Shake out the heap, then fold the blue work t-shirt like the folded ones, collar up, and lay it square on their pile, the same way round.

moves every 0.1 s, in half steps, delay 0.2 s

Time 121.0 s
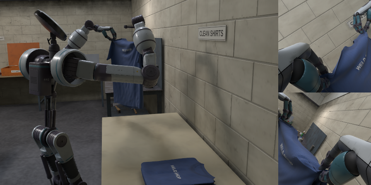C512 R506508786509587549515450586000t521548653i531566656m505563654e519562667 L445508858550587496414550507000t522449651i531431656m506437653e318554845

hold
hold
hold
hold
hold
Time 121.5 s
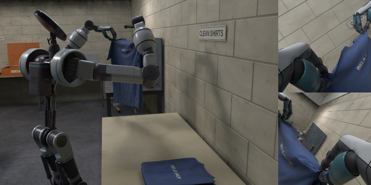C512 R506508786509587549515450586000t521548653i531566656m505563654e519562667 L445508858550587496414550507000t522449651i531431656m506437653e318554845

hold
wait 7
R504500502 L499500498500498500500
R511502505500498500500 L499500498500496500500
R519504514500496500500 L498502497500494500500
R529506522500494500500 L497502495500490500500
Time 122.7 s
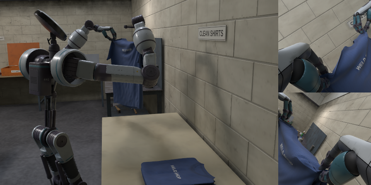C512 R507508786509587549515450586000t521548653i531566656m505563654e519563667 L445508858550587496414550506000t522449651i531431656m506437653e318554845

R540510531500492500500 L497504492500484500500
R546514539500490500500 L499506491500480500500
R552516549500488500500m502490495 L497508488500478500500
R556518559500488500500 L497508488500476500500
R555518564502486499500 L496506486502474499500
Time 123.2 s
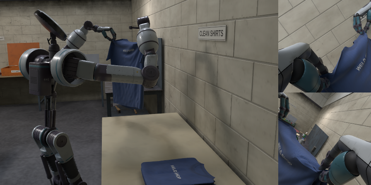C512 R517511795505587549508450587000t521548653i531566656m505563654e518564673 L444510856550587503414550494000t522449651i531431656m506437653e313554845

R553518568502486499500 L496508486500472500500
R547518570500486500500 L496508486500472500500
R542516573500488500500 L497508485500474500500
R538518575502488499500 L497508485501474502500
R535518578502488499500 L497508485501474502500
